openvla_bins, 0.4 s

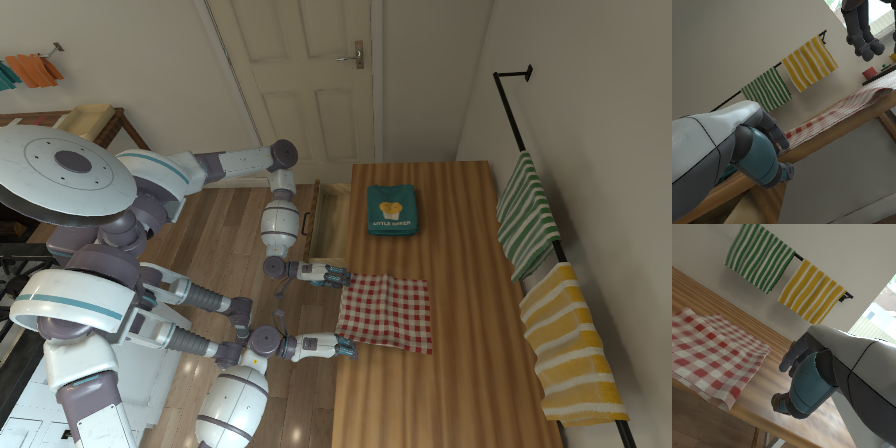R 20 394 999, 56 51 66, 83 -26 -50, 40, tips 21 28 153, 30 88 154, 6 89 154. L 19 223 1211, 80 41 44, -59 42 69, 27, tips 22 -39 153, 30 -86 155, 6 -86 155. Base. Camera 1886, -12 -58 -81

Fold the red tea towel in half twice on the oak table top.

128 128 128 128 128 128 87 128 128 128 128 128 128 128 128 128 128 128 128 128 128 128 38 128 129 128 128 128 128 128 129 128 128 128 128
